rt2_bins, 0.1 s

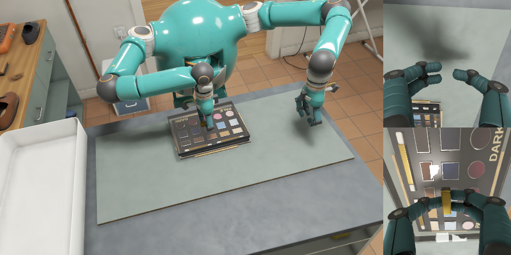R 442 -70 53, 0 -1 -100, -100 -3 0, 9, tips 0 -14 128, 12 11 130, -12 11 130. L 553 257 87, -1 0 -100, 100 -1 -1, 17, tips 0 18 129, 12 -17 130, -12 -16 130. Base. Camera 1187 -213 877, -67 8 -74, 22 97 -10

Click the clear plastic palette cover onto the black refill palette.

0 127 129 127 128 128 128 255 128 128 128 128 128 128 128 128 128 128 128 128 128 128 128 221 128 128 128 128 128 128 128 128 128 128 128 128
